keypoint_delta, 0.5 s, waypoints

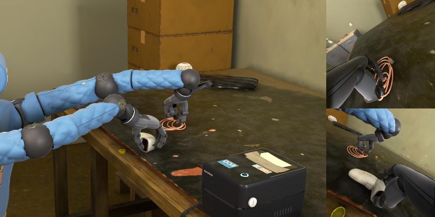R -34 640 1691, 11 96 26, 87 -22 43, 40, tips 16 18 123, 27 82 125, 6 68 124, -15 69 121. L 69 650 1939, 9 100 4, 60 -2 -80, 0, tips 17 -36 108, 25 -56 109, 6 -45 63, -13 -42 57. Camera 670, 1 29 96, 100 -2 0

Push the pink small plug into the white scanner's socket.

R500502501512497506487504493t504528493i498478496m500495499r500500500 L473432491492500491502500496t502490495i499509494m500500500r500500500
